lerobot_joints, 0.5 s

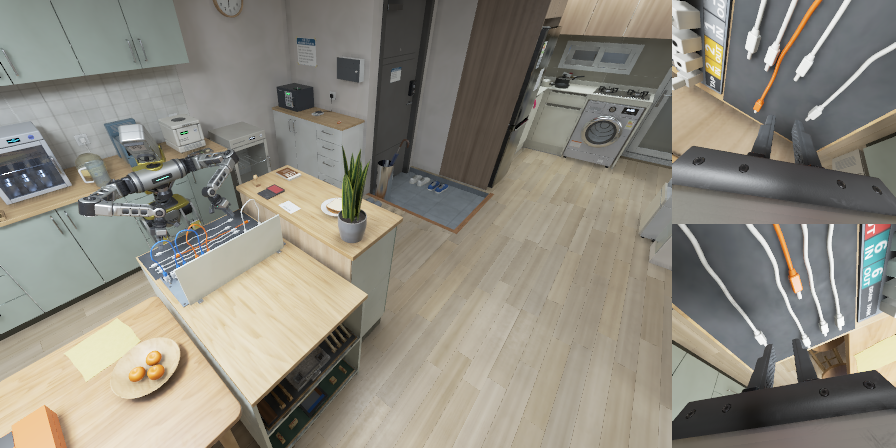R joints 108 39 -117 110 -92 87 -9, 419 -222 79, 4 -33 -94, 97 -20 12, 25. L joints 106 33 -117 108 -96 89 -1, 439 208 79, 12 40 -91, -94 -23 -23, 25. Torso joints 351. Base. Camera 1972 -505 1151, -53 60 -60, 75 66 0
{"right_j1.pos": 107.6, "right_j2.pos": 39.2, "right_j3.pos": -117.3, "right_j4.pos": 110.4, "right_j5.pos": -92.1, "right_j6.pos": 87.3, "right_j7.pos": -8.6, "right_grip.pos": 22, "left_j1.pos": 106.5, "left_j2.pos": 33.5, "left_j3.pos": -117.3, "left_j4.pos": 107.6, "left_j5.pos": -96.4, "left_j6.pos": 88.8, "left_j7.pos": -1.4, "left_grip.pos": 22, "t1.pos": 351.5, "forward.pos": 0.0, "left.pos": 0.0, "turn_left.pos": 0.0}

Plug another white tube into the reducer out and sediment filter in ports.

{"right_j1.pos": 105.0, "right_j2.pos": 31.1, "right_j3.pos": -122.2, "right_j4.pos": 112.4, "right_j5.pos": -92.5, "right_j6.pos": 95.8, "right_j7.pos": -7.8, "right_grip.pos": 22, "left_j1.pos": 103.9, "left_j2.pos": 25.8, "left_j3.pos": -121.1, "left_j4.pos": 107.9, "left_j5.pos": -93.9, "left_j6.pos": 95.3, "left_j7.pos": -11.3, "left_grip.pos": 22, "t1.pos": 351.9, "forward.pos": -0.1, "left.pos": 0.0, "turn_left.pos": 0.0}
